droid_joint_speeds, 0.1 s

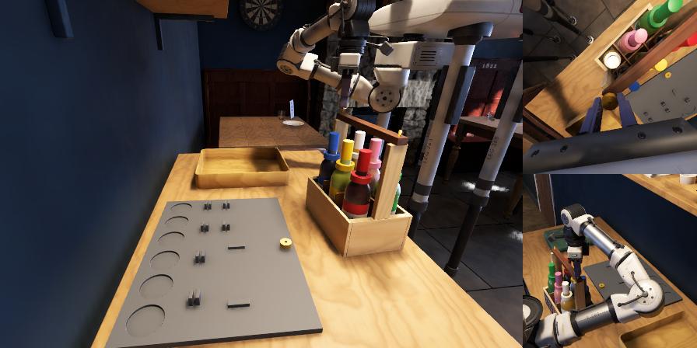R joints 28 106 -58 124 123 -106 -47, 493 205 322, 0 0 -100, 46 89 0, 27. Torso joints 689. Base. Camera 843 896 427, -16 -90 -40, -99 17 2

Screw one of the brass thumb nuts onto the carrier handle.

[0.02, 0.00, -0.05, 0.05, -0.03, 0.06, -0.01, 1.00, 0.004, 0.000, 0.000, 0.00]
